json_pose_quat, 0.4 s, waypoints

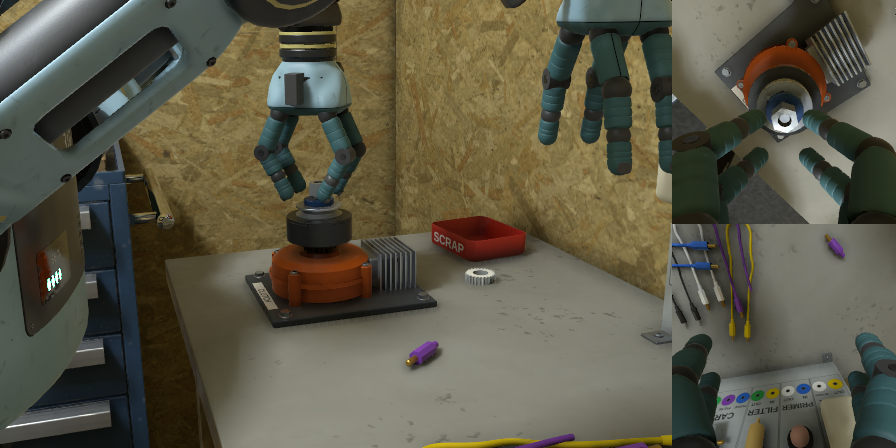R 545 -61 217, 0 0 -100, 0 100 0, 112, tips 19 -66 131, 19 66 131, -19 66 131, -19 -66 131. L 342 203 134, 0 0 -100, 90 -44 0, 29, tips 19 22 131, 19 -22 131, -19 -22 131, -19 21 131. Base. Camera 279 -624 313, 10 96 -26, 99 -11 -2
{"right": {"position": [0.545, -0.061, 0.217], "rotation": [0.001, 0.000, -1.000, 0.001], "gripper": 0.112, "thumb": [0.019, -0.066, 0.131], "index": [0.019, 0.066, 0.131], "middle": [-0.019, 0.066, 0.131], "ring": [-0.019, -0.066, 0.131]}, "left": {"position": [0.342, 0.203, 0.134], "rotation": [0.001, -0.849, -0.528, 0.000], "gripper": 0.029, "thumb": [0.019, 0.022, 0.131], "index": [0.019, -0.022, 0.131], "middle": [-0.019, -0.022, 0.131], "ring": [-0.019, 0.021, 0.131]}, "base": [0.000, 0.000, 0.000]}

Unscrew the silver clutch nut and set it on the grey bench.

{"left": {"position": [0.332, 0.220, 0.134], "rotation": [0.000, -1.000, 0.001, -0.001], "gripper": 0.028, "thumb": [0.019, 0.023, 0.131]}}
